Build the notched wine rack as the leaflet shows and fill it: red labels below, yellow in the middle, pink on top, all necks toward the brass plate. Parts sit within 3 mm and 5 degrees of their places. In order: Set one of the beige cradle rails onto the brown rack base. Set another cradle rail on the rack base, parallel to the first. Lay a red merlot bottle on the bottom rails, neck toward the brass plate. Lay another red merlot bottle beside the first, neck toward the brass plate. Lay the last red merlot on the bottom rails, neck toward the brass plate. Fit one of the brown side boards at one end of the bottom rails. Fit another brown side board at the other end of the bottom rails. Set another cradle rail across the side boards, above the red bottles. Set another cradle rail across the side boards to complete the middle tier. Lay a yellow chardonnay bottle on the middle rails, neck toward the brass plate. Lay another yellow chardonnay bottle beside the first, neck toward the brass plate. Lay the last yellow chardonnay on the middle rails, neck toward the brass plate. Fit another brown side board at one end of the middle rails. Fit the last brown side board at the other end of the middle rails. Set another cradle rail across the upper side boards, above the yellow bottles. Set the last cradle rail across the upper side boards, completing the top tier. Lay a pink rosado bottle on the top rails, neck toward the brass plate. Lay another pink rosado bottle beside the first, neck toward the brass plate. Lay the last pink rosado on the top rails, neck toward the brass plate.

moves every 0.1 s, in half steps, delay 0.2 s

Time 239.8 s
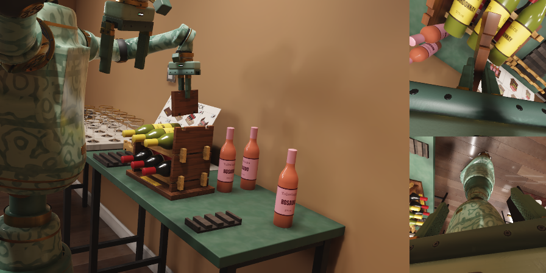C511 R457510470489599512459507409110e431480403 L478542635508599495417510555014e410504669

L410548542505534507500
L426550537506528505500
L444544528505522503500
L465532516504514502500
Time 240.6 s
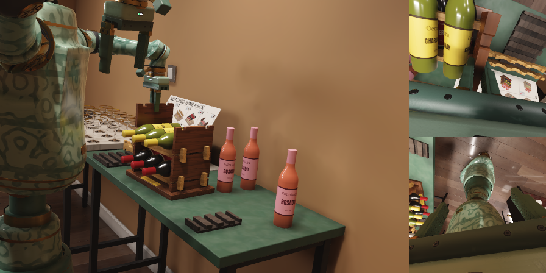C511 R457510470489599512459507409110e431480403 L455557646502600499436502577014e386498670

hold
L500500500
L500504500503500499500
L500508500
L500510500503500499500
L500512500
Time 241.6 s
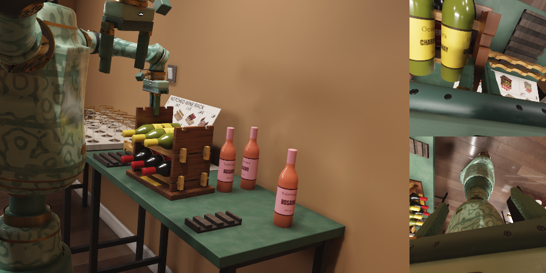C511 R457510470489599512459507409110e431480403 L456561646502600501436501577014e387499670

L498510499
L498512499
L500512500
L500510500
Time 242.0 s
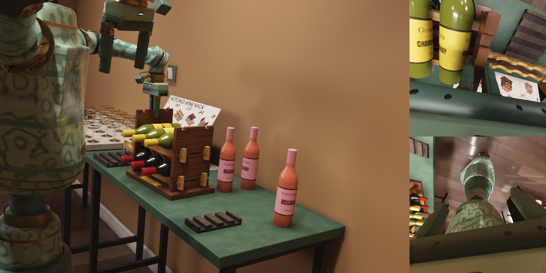C511 R457510470489599512459507409110e431480403 L456563646502600501436501577014e387499670

L500510500
L500510500503500499500
L500510500
L500508500
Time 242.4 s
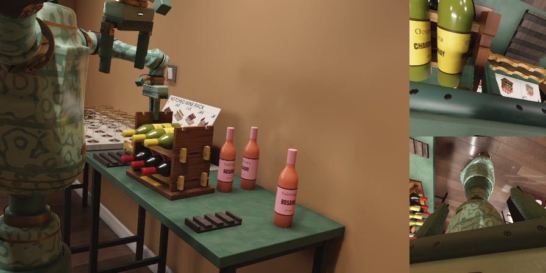C511 R457510470489599512459507409110e431480403 L456565646502600500436501577014e387499671

hold
hold
hold
L499502502500500500516
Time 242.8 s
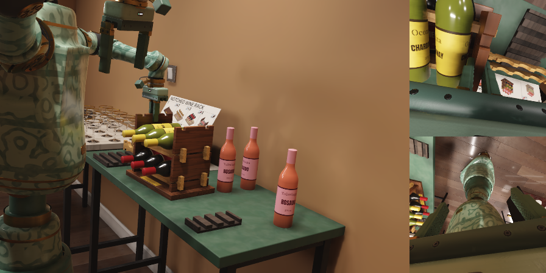C511 R457510470489599512459507409110e431480403 L456567646502600501436500577014e388500671

hold
hold
hold
hold
hold
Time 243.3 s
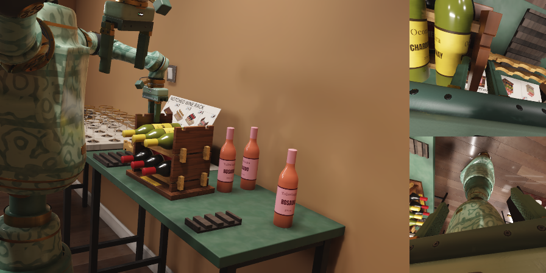C511 R457510470489599512459507409110e431480403 L456567646502600501436500577030e388500671

L500490500
L500480500
L502466505500498500500
L504458511500492500500
L507454526500484500500
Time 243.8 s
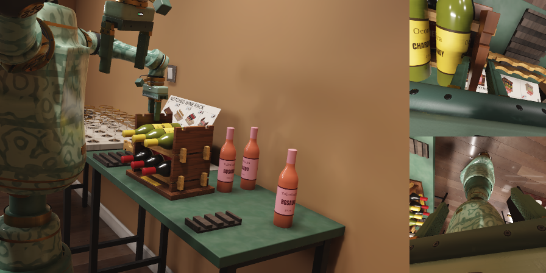C511 R457510470489599512459507409110e431480403 L456563646502600501436500576030e387499671

L511454541499476502500
L516462557498470504500
L519472565498464504500
L519486565498462504500
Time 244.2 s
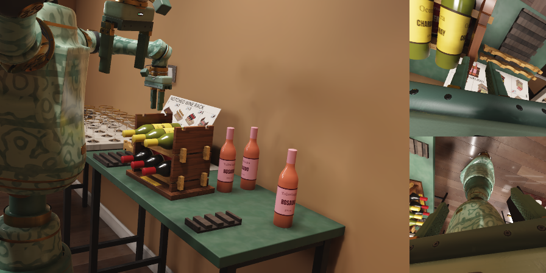C511 R457510470489599512459507409110e431480403 L457555653501600501426500568030e386498670

L518500563496462503500
L516520557496462504500
L515536552494462504500
L514552545494462504500
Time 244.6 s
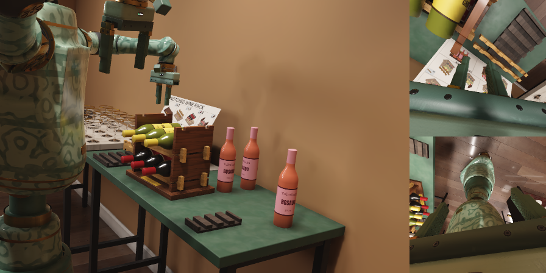C511 R457510470489599512459507409110e431480403 L462554667498600497409499542030e391500671

L514562540492462503500
L513568538490462502500
L513568538490462502500
L511568537491462500500
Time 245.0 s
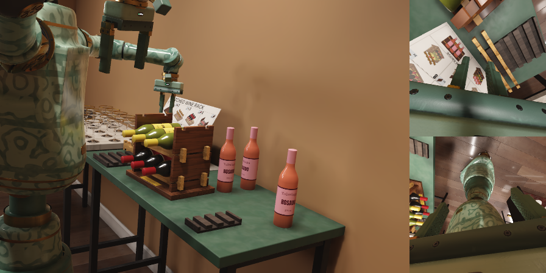C511 R457510470489599512459507409110e431480403 L465566676497599489401499516030e396504671

L507566535492462498500
L494564530492462498500
L480560523493462496500
L459556515493462496500
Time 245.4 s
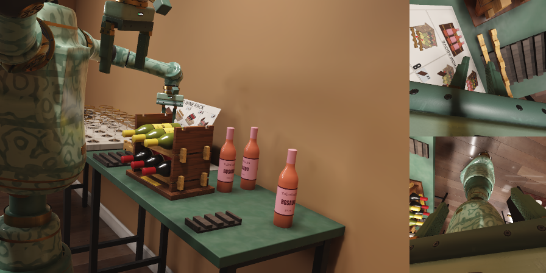C511 R457510470489599512459507409110e431480403 L467580683501598481401499488030e400508670

L442552509494462495500
L431548504494462495500
L429546503496462496500
L437540502496466496500
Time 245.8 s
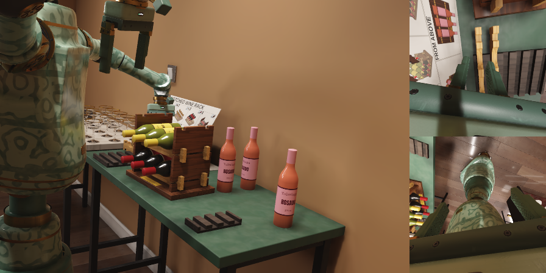C511 R457510470489599512459507409110e431480403 L456591685509597477408500462030e393505671

L447534503496472496500
L463522502497482496500
L477514502498490499500
hold
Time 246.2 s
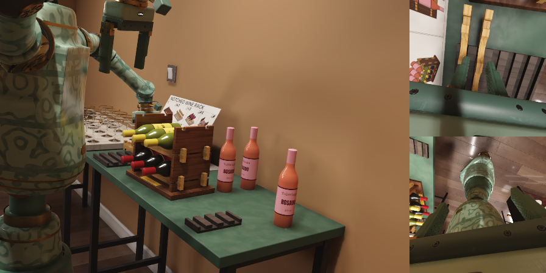C511 R457510470489599512459507409110e431480403 L445599686517596477417501444030e387501671

L498502499500498500500
hold
hold
L500506500
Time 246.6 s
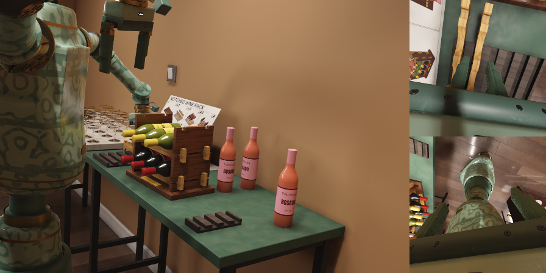C511 R457510470489599512459507409110e431480403 L444600686517596477419501442030e387500671

L500514500
L500528500
L500538500
L500544500
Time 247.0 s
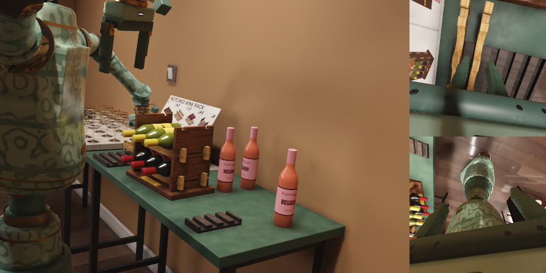C511 R457510470489599512459507409110e431480403 L444603686517596477419500442030e388502671

L500542500
L500532500
L500520500
hold
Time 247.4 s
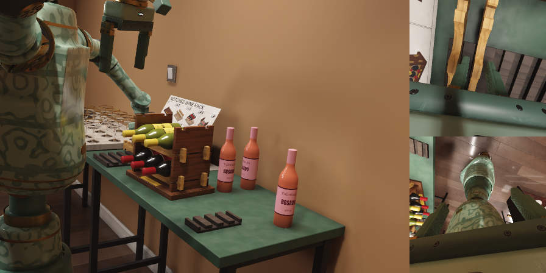C511 R457510470489599512459507409110e431480403 L444611686517596477419500442030e392508670

hold
hold
L500500500500500500470
hold
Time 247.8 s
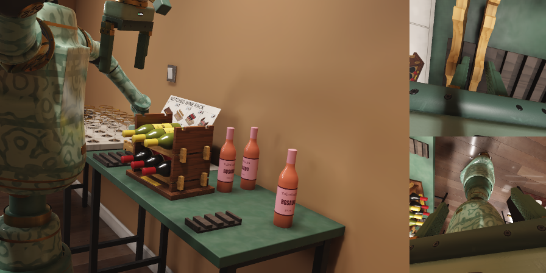C511 R457510470489599512459507409110e431480403 L444612686517596477419501442030e392508670

hold
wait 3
L498490499
L498476499
L500454500
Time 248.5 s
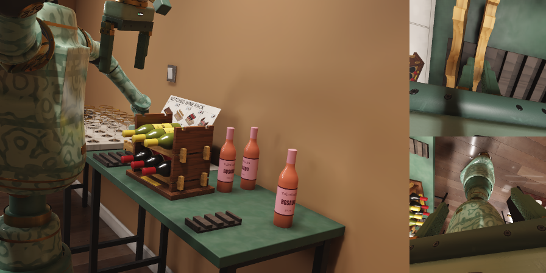C511 R457510470489599512459507409110e431480403 L444612686517596477419500442014e392508670

L500436500
L500428500
L500432500497498501500
L498448499
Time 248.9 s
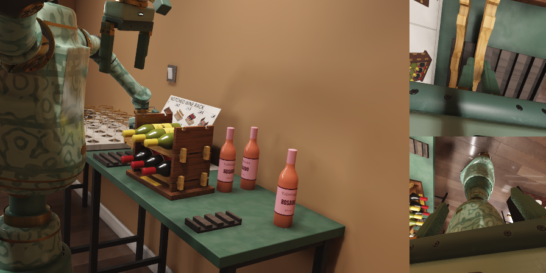C511 R457510470489599512459506409110e431480403 L444600686517596477419501442014e387501671

L500466500
L500482500
hold
hold
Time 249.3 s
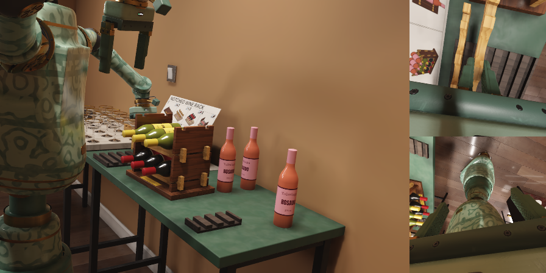C511 R457510470489599512459506409110e431480403 L444592686517596476419500441014e384497670

hold
L507494504501500498500
L516486508
L533474514500502496500
L547462521499504493500
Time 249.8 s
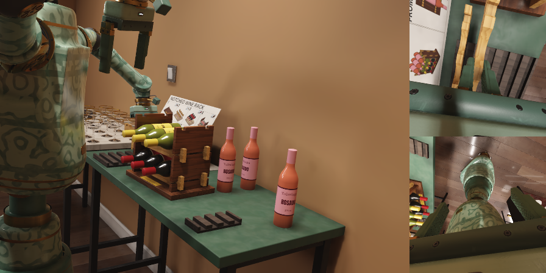C511 R457510470489599512459507409110e431480403 L446591687518596476419500441014e385497670

L563448522499502493500
L572440513498502495500
L572436495497502496500
L570432476498500499500
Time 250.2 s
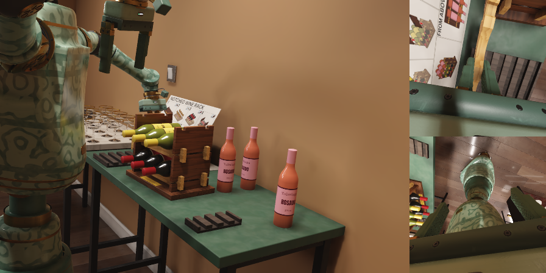C511 R457510470489599512459507409110e431480403 L458581691521594475418503443014e389500671

L569430460496500503500
L565430450497500505500
L562432446497498505500
L562434443497498505500
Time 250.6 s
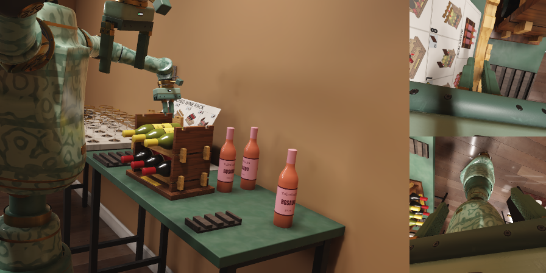C511 R457510470489599512459506409110e431480403 L472567684520594473418501443014e395504671

L557440434
L548448426498498504500
L537462416501498503500
L528472407502498501500
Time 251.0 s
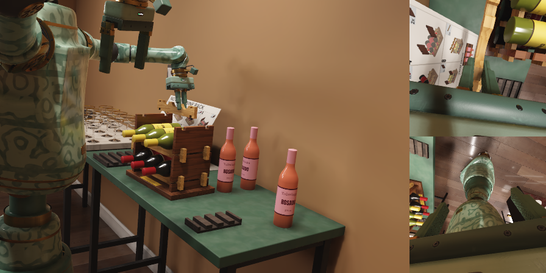C511 R457510470489599512459506409110e431480403 L483555671517595473419498442014e403507670

L522480397503496499500
L518482395503496499500e520500496
L517484393502496501500e525500495
L518484395502496501500
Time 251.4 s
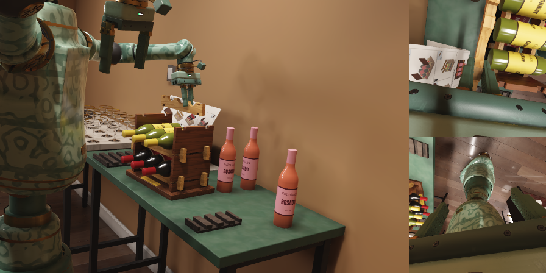C511 R457510470489599512459506409110e431480403 L488550650517595475420499440014e407508669

L518488397503496499500
L516492405503496499500
L512500421503498499500
L509506442
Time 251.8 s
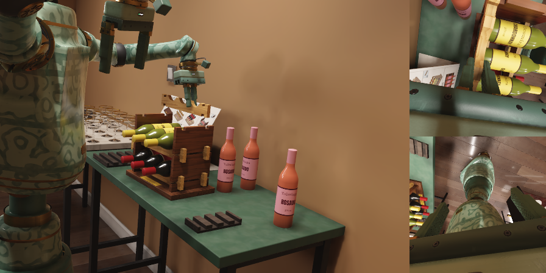C511 R457510470489599512459506409110e431480403 L492547629518596478422500437014e415509667

L504508464502500501500
L502508483
L500506496500500500500
L498502499
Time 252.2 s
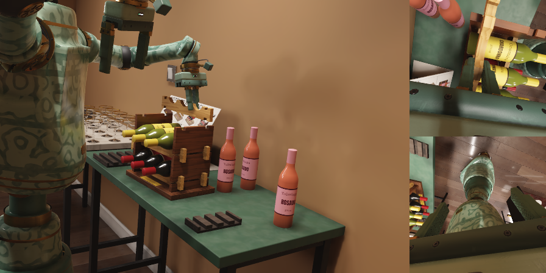C511 R457510470489599512459506409110e431480403 L493549620518596479423501437014e420511665

hold
hold
L500500500
L499504502500498500500
L497508501498498499500
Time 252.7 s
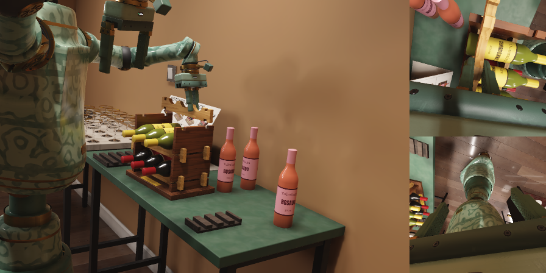C511 R457510470489599512459507409110e431480403 L493550620518596479423501437014e420511665

L497510501
L499510502
L500510500
L498510499
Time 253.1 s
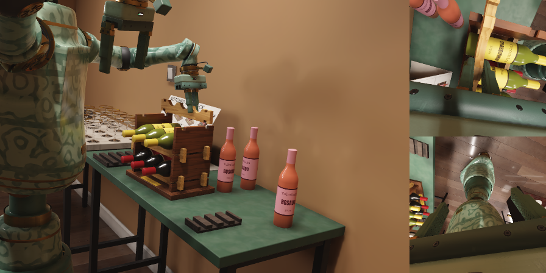C511 R457510470489599512459507409110e431480403 L493551620519596478423501436014e419512665

L498510499
L497510501
L499510502
L500510500
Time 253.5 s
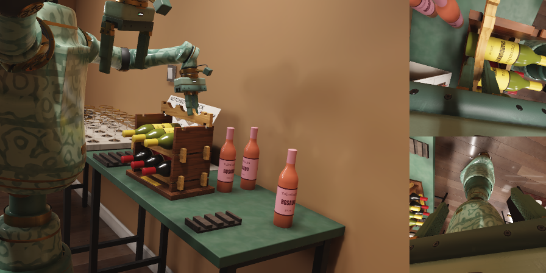C511 R457510470489599512459507409110e431480403 L493554620519596478423501436014e419513665

L500512500
L498512499
L497510501
L498508499
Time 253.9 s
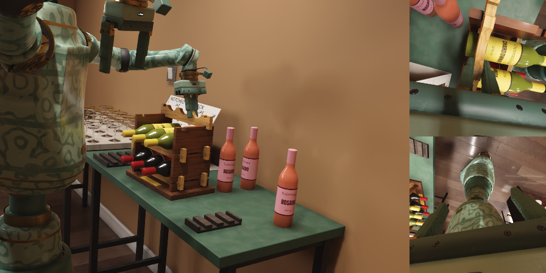C511 R457510470489599512459507409110e431480403 L493557620519596478423501436014e419514665

L498508499
L500508500
hold
hold
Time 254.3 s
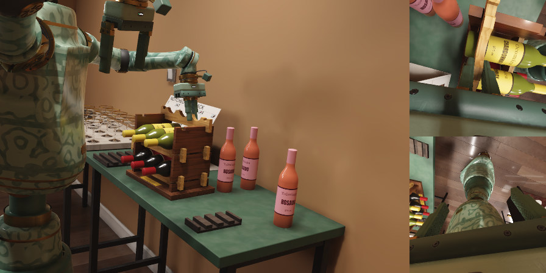C511 R457510470489599512459507409110e431480403 L493558620519596478423501436014e418514665

hold
L500500500
hold
hold
hold
L500498500
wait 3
L498498499500500500515
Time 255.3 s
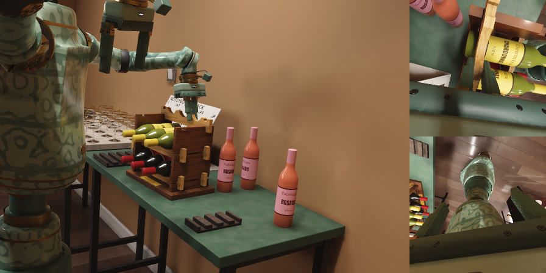C511 R457510470489599512459507409110e431480403 L493558621519596478423501436014e419514665

L498500499
hold
hold
L500498500
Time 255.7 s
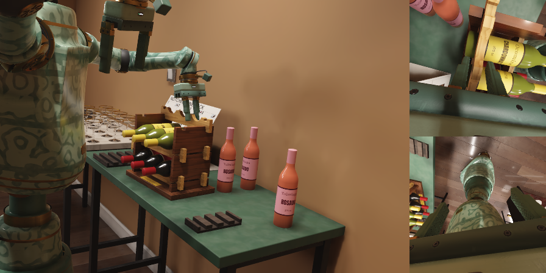C511 R457510470489599512459507409110e431480403 L493558620519596478423501436029e418514665

L499494502
L499486502
L496474509
L492462521498502499500
L486456542496502500500
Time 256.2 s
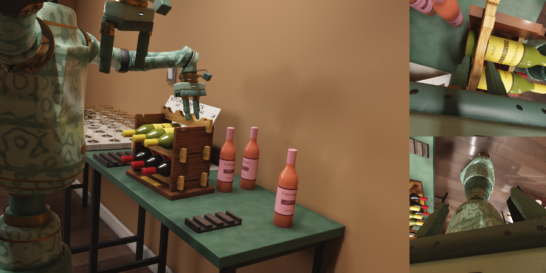C511 R457510470489599512459507409110e431480403 L493556621519596478423500436029e418513665

L481458560493504501500
L475470581493504501500
L471484595495504502500
L467498602495502502500
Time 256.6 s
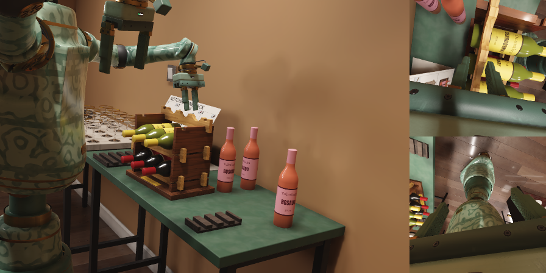C511 R457510470489599512459507409110e431480403 L490548630518595475422498438029e411509668

L466506604496502503500
L466512604496502503500
L466518599498500504500
L465532592
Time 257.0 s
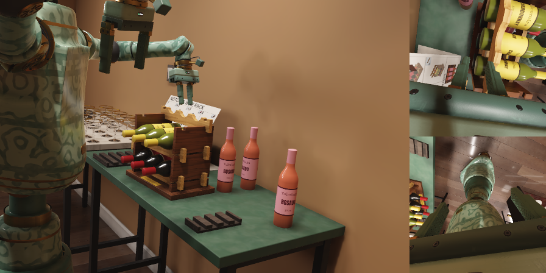C511 R457510470489599512459507409110e431480403 L484548652516594471421495439029e402505670

L462544582501500503500
L457560568502502501500
L455572556504502500500
L450584547505500498500
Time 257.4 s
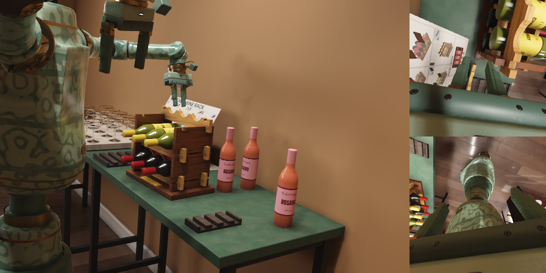C511 R457510470489599512459507409110e431480403 L476555670515594470420493440029e397504671

L450588542505500498500
L450588542505502498500
L451588540505502498500
L450588542505502498500
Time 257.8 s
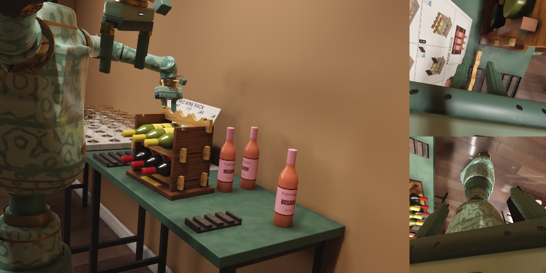C511 R457510470489599512459507409110e431480403 L467573680515595473420496440029e392503671

L451586540505502498500
L456576534504502497500
L463562529504502497500
L477542520
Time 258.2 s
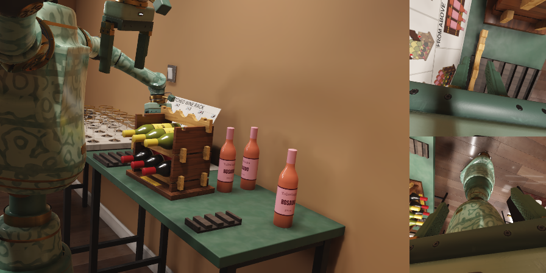C511 R457510470489599512459507409110e431480403 L457592688516595475419498441029e392505671

L485526513503500499500
L493512505
hold
hold
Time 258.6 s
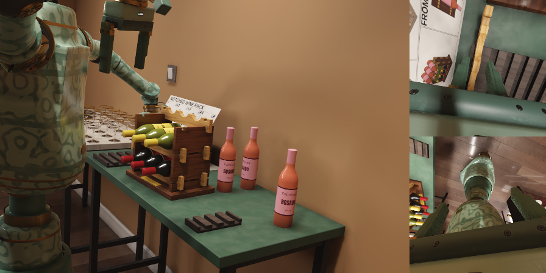C511 R457510470489599512459507409110e431480403 L452600692517596476419500442029e393508670

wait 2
L500508500
L500522500502500501500
L498540499
L498550499
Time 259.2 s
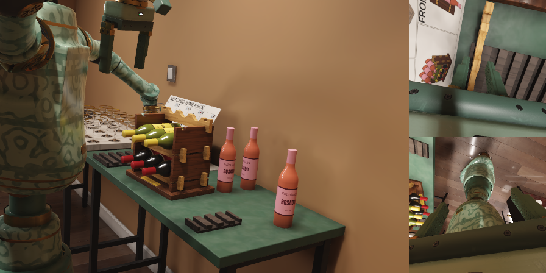C511 R457510470489599512459507409110e431480403 L452602692517596477419500442029e394509670

L500546500
L500532500
L500514500
hold
